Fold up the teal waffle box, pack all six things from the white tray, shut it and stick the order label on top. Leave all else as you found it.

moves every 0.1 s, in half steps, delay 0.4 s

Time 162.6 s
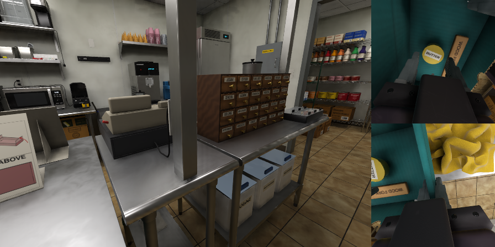C517 R052566306513598484418501443013e037448347 L083557313500600500443500582057e094458368

L595494590502500498505
L599498593
L599500593
L601504591
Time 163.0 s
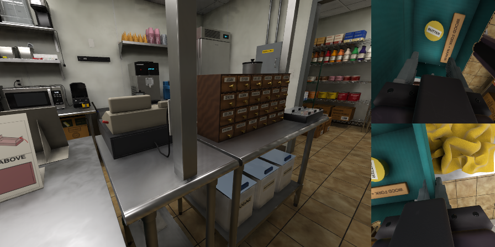C517 R052567306513598484418501443013e038448347 L095548324499600499443500582060e101444377

L605510589
L608520580
L611528572502500498503
L613532568
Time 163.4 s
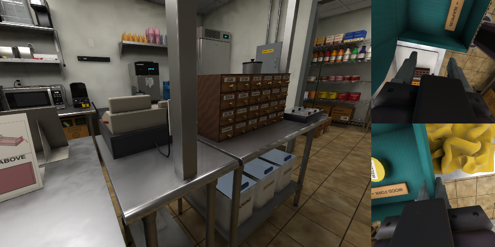C517 R052566306513598484418501443013e037448347 L113548340500600499443500582065e109437384

L613534568
L614536565
L614536565
L614536565
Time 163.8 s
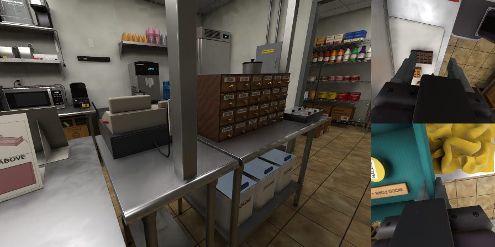C517 R052566306513598484418501443013e037448347 L138554358499600500443500582068e125436391

L612536566
L612536564
L614536563
L614536565
